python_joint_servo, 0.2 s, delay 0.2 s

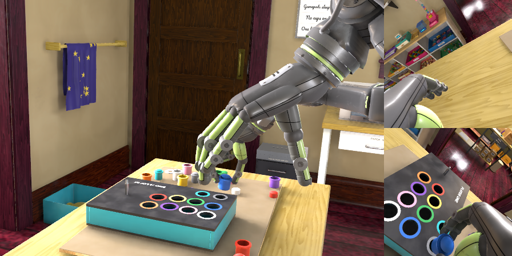R joints 89 59 -88 128 54 -85 81, 448 -218 116, -1 0 -100, 98 -18 -1, 25, tips 15 26 124, 24 66 125, 6 66 125, -10 43 56, -22 42 51. L joints 101 65 -64 121 82 -97 52, 423 267 293, 0 0 -100, -100 0 0, 96, tips 15 12 123, 21 -106 124, 4 -106 125, -13 -107 122, -28 -104 102. Torso joints 370. Base. Camera 469 773 461, 6 -97 -23, -100 -8 5
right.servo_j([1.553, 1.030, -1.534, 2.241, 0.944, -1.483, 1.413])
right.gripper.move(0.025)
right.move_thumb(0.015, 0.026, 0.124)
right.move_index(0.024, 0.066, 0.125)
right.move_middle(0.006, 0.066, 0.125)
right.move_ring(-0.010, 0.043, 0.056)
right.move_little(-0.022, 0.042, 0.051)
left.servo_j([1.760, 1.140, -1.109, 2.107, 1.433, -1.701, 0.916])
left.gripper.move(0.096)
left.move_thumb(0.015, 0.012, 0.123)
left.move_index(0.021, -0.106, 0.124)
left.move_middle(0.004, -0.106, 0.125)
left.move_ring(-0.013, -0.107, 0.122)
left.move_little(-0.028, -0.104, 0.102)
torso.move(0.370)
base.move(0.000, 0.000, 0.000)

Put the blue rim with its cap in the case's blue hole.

right.servo_j([1.520, 0.870, -1.534, 2.155, 0.911, -1.461, 1.401])
right.gripper.move(0.010)
right.move_thumb(0.016, 0.040, 0.121)
right.move_index(0.023, 0.059, 0.123)
right.move_middle(0.006, 0.060, 0.123)
left.servo_j([1.760, 1.142, -1.108, 2.110, 1.434, -1.701, 0.918])
